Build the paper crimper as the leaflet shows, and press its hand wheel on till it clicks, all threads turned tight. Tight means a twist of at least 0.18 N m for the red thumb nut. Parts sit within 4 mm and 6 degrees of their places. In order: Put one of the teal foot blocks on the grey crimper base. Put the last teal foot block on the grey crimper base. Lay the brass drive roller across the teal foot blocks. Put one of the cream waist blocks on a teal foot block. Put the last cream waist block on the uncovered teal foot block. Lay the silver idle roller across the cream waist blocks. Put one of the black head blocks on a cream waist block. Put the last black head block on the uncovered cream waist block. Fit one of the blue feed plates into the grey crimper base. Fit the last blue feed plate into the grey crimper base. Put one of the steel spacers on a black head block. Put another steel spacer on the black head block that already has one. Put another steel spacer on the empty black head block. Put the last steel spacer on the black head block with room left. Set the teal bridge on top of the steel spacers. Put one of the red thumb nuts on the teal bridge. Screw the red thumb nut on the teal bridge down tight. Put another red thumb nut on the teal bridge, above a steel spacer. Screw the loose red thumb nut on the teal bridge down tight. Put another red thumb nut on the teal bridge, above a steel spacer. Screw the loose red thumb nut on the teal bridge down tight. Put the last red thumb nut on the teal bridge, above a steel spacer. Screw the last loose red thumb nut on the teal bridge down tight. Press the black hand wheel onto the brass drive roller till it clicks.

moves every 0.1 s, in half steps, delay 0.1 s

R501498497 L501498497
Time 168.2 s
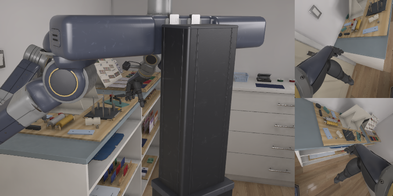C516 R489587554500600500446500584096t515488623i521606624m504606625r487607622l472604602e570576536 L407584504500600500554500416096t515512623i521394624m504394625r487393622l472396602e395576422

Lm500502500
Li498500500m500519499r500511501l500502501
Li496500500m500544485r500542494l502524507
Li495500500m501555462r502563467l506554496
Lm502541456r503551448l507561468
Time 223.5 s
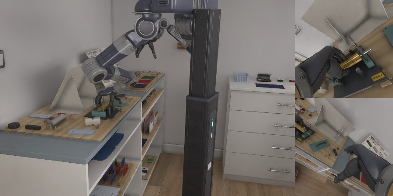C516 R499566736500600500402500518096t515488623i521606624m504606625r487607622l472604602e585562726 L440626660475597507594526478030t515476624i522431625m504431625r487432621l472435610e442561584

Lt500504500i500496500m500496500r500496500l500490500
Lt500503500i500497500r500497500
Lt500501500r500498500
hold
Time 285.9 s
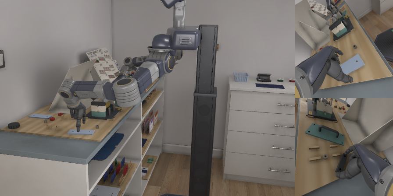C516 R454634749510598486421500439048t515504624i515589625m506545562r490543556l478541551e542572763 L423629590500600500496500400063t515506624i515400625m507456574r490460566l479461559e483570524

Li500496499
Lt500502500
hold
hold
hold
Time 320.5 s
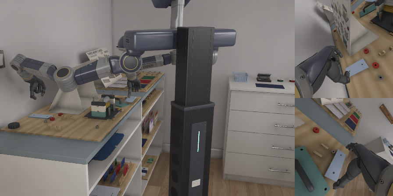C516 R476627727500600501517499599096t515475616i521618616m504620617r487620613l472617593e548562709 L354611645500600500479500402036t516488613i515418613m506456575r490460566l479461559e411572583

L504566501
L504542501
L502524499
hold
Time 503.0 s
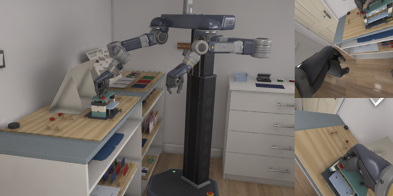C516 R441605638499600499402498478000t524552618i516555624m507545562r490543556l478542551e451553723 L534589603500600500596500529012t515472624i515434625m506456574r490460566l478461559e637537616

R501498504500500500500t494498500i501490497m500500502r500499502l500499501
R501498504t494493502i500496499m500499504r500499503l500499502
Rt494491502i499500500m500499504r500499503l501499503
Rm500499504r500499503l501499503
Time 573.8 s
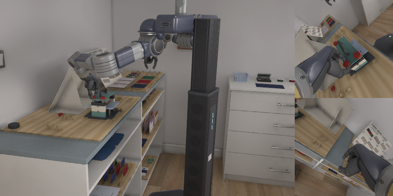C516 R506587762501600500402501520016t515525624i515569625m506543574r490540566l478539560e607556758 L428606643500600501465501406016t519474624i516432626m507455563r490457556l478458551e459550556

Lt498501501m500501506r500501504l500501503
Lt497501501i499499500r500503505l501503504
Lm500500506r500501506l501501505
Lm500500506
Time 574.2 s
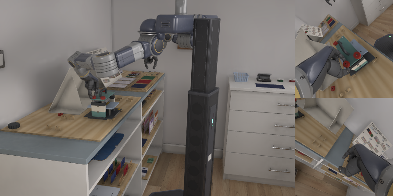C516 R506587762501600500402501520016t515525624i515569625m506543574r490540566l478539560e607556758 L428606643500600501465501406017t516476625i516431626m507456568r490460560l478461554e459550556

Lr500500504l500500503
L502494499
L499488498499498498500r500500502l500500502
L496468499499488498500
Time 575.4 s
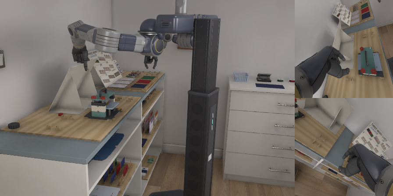C516 R506587762501600500402501520016t515525624i515569625m506543574r490540566l478539560e607556758 L418566644511599505532501405017t516476625i515431626m507456574r490460565l478461559e462525553

L406476514505438490500e465490530
L390500517508440491500e454512535
L384514517508440491500e452508542
L396524516506446494500
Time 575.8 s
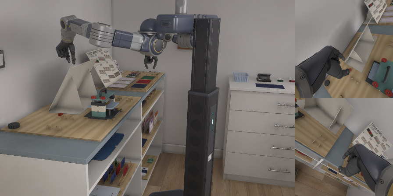C516 R506587762501600500402501520016t515525624i515569625m506543574r490540566l478539560e607556758 L400561648515598514567500426021t515478625i515428626m507456574r490460565l478461559e456521559

L418538513505456496500
L446554508504470499500
L474572504501486502500e486522510
L492586500501494502500e492532502
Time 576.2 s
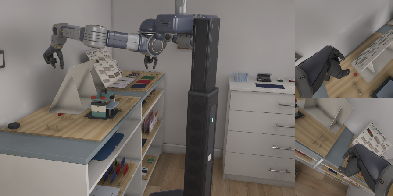C516 R506587762501600500402501520016t515525624i515569625m506543574r490540566l478539560e607556758 L380571652513596523588499452022t515479625i515428626m507456574r490460565l478461559e448522566

L501590497e494542500
L503590497e496544499
L502590499e493544504
L502588499e495548506
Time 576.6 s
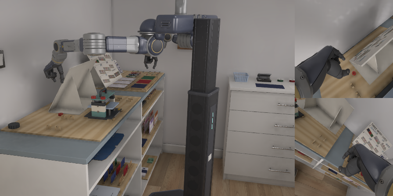C516 R506587762501600500402501520016t515525624i515569625m506543574r490540566l478539560e607556758 L380590652512596523589500454022t515479625i515428626m507456574r490460565l478461559e447530567

L502588499e494546508
L504588499
L504586499
L502580499
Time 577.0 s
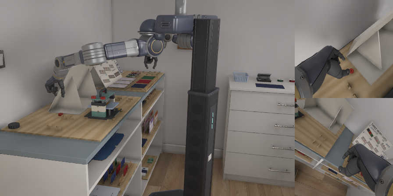C516 R506587762501600500402501520016t515525624i515569625m506543574r490540566l478539560e607556758 L380610652512596523589500454022t515479625i515428626m507456574r490460565l478461559e446541568

L501572497e495536516
L501556497e499526511
L502534499
L502516499
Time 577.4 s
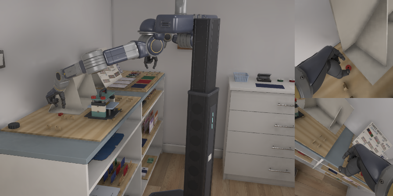C516 R506587762501600500402501520016t515525624i515569625m506543574r490540566l478539560e607556758 L380625652512596523589500454022t515479625i515428626m507456574r490460565l478461559e445550571

hold
hold
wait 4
L502496499
hold
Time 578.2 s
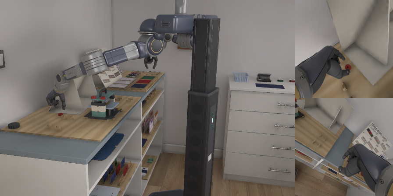C516 R506587762501600500402501520016t515525624i515569625m506543574r490540566l478539560e607556758 L380626652512597523589500454022t515479625i515428626m507456574r490460565l478461559e445551571

hold
hold
L501510497
L501524497
L502534499
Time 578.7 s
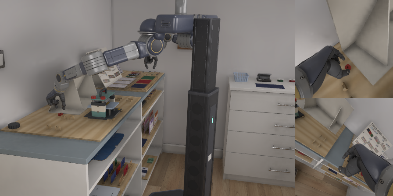C516 R506587762501600500402501520016t515525624i515569625m506543574r490540566l478539560e607556758 L380626651512597523589500454022t515479625i515428626m507456574r490460565l478461559e446552571

L502538499t500494500i500505500
L502528499t500493500i500506500
L502514499i500506500
L504506499t500498499i500502499
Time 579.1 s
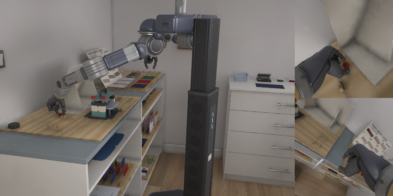C516 R506587762501600500402501520016t515525624i515569625m506543574r490540566l478539560e607556758 L380634651512596523589500454016t516474625i515431626m507456574r490460565l478461559e446557573

Lt500494498i500507498m500500499r500500499
Lt500490497i501510497m500500497r500500497l501500497
Lt500488497i501512497
Lt500492499i501507499m500500497r500500497
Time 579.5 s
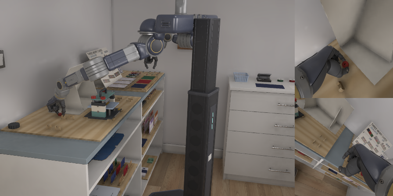C516 R506587762501600500402501520016t515525624i515569625m506543574r490540566l478539560e607556758 L380635651512597523589500454011t516471624i515435625m507456573r490460565l479461559e446557573

Lt500496499i500504499m500500497r500500497l500500498
L504492499498502501500i501504499m500500497l500500498
L509486501498504501500m500500497r499499498l500499498e497484497
L528474508500508500500e502478487
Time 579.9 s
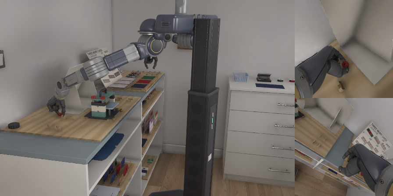C516 R506587762501600500402501520016t515525624i515569625m506543574r490540566l478539560e607556758 L380635651512597523589500453011t515471624i515435625m507456569r491460561l479461555e446557573

L552462518502514499500e505474482
L573450526500520500500
L587442532500524500500t500494499
L592434532500528500500
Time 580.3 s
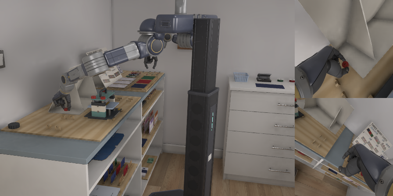C516 R506587762501600500402501520016t515525624i515569625m506543574r490540566l478539560e607556758 L390627655514597521583500444011t515471624i516435625m507456567r490459560l479460554e447551569

L592428532500530500500t501493499i501506499m500500499r500499499l500500499e505458484
L590426533501530497500t501493498i501508498m500500498r500499498l500499499e503458489
L590424533501528497500t501492498i501509498m500500497l500499498e502462493
L590424533499528498500t501491498i501510498m500499498r500499498e499460496
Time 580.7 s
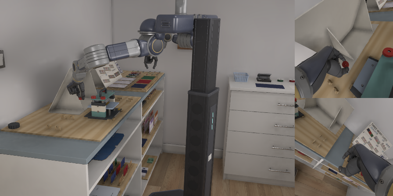C516 R506587762501600500402501520016t515525624i515569625m506543574r490540566l478539560e607556758 L408614661517597518571500430011t515471624i516435625m507456566r490458559l478459554e449542564

L590426533499530498500t501489497i501511497m500499498r500499498l500500498e495464504
L588438533502530499500e495474506
L585458530502528499500e491478511
L580492530499526498500e483498520
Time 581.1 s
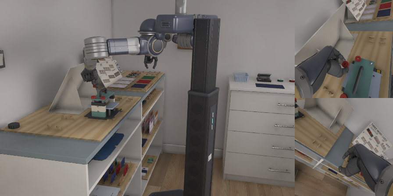C516 R506587762501600500402501520016t515525624i515569625m506543574r490540566l478539560e607556758 L427598668521597514555500416011t515471624i515435625m507455563r490457557l478459551e449534564

L573520527499524498500t501491498i501509498l500499500e480516523
L563534522502520499500t501492498i501507498e480522523
L546534515502516499500t501496499i501504499l501500501e487520519
L530524508500510500500m500501502r500500501e490516516
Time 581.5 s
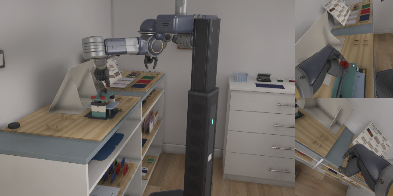C516 R506587762501600500402501520016t515525624i515569625m506543574r490540566l478539560e607556758 L446599675524597509536500407011t515471624i515435625m507455563r490457556l478458551e445535569

L516512503500504500500r500501502l501501502
L509504501m500501503r500501502
hold
hold
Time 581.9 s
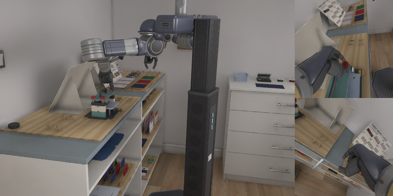C516 R506587762501600500402501520016t515525624i515569625m506543574r490540566l478539560e607556758 L450602676525597508532500405011t516471624i515435625m507456565r490458558l478459553e444537570

hold
L501500497
L503502497
L503502497
L501502497
L501506497
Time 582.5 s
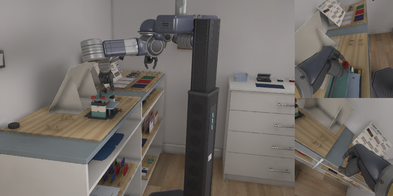C516 R506587762501600500402501520016t515525624i515569625m506543574r490540566l478539560e607556758 L450603676525597508532500405011t516471624i515435625m507456566r490458559l478459553e444537570

L501508497
L501510497
L501510497
L502508499
